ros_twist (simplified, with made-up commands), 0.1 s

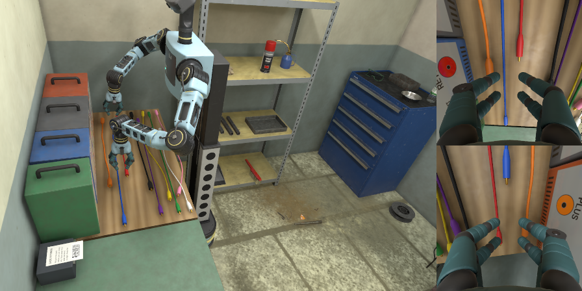R 377 -259 959, 12 -5 -99, 99 -5 12, 29, tips 19 -22 131, 19 23 131, -19 23 131, -19 -22 131. L 384 213 958, 4 4 -100, -100 3 -4, 28, tips 19 22 131, 19 -22 131, -19 -22 131, -19 22 131. Base. Camera 457 1322 1916, -36 -72 -60, -93 35 13

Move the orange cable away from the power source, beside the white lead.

right_twist: {linear: {x: 0.114, y: -0.067, z: 0.009}, angular: {x: -0.04, y: -0.12, z: -0.09}}
right_gripper: {position: 0.029}
right_thumb: {thumb_x: 0.000, thumb_y: 0.000, thumb_z: 0.000}
right_index: {index_x: 0.000, index_y: 0.000, index_z: 0.000}
right_middle: {middle_x: 0.000, middle_y: 0.000, middle_z: 0.000}
right_ring: {ring_x: 0.000, ring_y: 0.000, ring_z: 0.000}
left_twist: {linear: {x: 0.126, y: -0.089, z: 0.017}, angular: {x: 0.02, y: -0.02, z: -0.01}}
left_gripper: {position: 0.029}
left_thumb: {thumb_x: 0.000, thumb_y: 0.000, thumb_z: 0.000}
left_index: {index_x: 0.000, index_y: 0.000, index_z: 0.000}
left_middle: {middle_x: 0.000, middle_y: 0.000, middle_z: 0.000}
left_ring: {ring_x: 0.000, ring_y: 0.000, ring_z: 0.000}
cmd_vel: {linear: {x: 0.000, y: 0.000}, angular: {z: 0.00}}
